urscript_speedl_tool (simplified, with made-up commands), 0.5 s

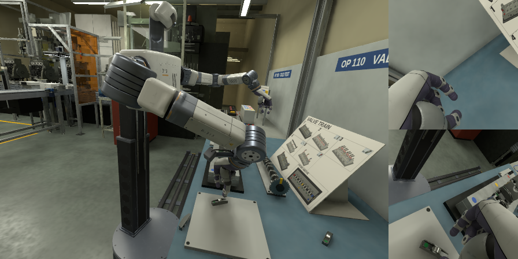R 113 341 503, 4 100 1, -29 0 96, 20, tips 15 22 124, 15 71 125, 6 43 74, -10 40 67, -21 39 60. L 438 168 1084, 0 100 0, -99 0 16, 0, tips 16 -48 121, 21 -80 125, 6 -43 74, -10 -40 66, -22 -39 59. Base. Camera 1270, 2 28 96, 100 -7 0

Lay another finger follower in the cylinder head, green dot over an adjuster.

right: speedl(in_tool([0.002, -0.001, 0.022, 0.00, 0.04, -0.04]), a=5)
right: rq_move(203)
right: set_thumb([0.000, 0.000, 0.000])
right: set_index([0.000, 0.000, 0.000])
right: set_middle([0.000, 0.000, 0.000])
right: set_ring([0.000, 0.000, 0.000])
right: set_little([0.000, 0.000, 0.000])
left: speedl(in_tool([0.000, 0.000, 0.000, 0.00, 0.00, 0.00]), a=5)
left: rq_move(255)
left: set_thumb([0.000, 0.000, 0.000])
left: set_index([0.000, 0.000, 0.000])
left: set_middle([0.000, 0.000, 0.000])
left: set_ring([0.000, 0.000, 0.000])
left: set_little([0.000, 0.000, 0.000])
set_base([0.000, 0.000, 0.000])
